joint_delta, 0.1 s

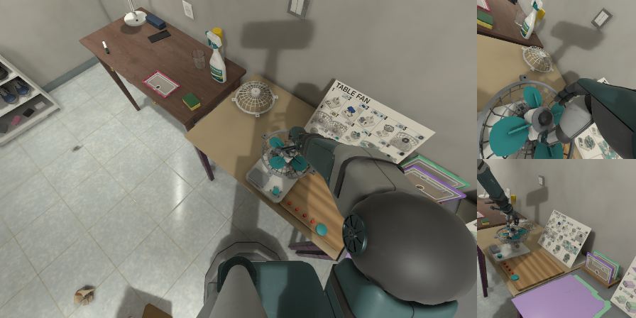R joints -80 39 102 1 0, 148 600 215, 0 0 -100, 17 98 0, 69, tips 15 5 124, 21 88 125, 4 89 125. Torso joints 715. Base. Head 90 65. Camera -60 234 884, 0 42 -91, 100 0 0

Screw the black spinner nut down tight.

R499500499503498499t500500500i500500500m500500500 B500500500
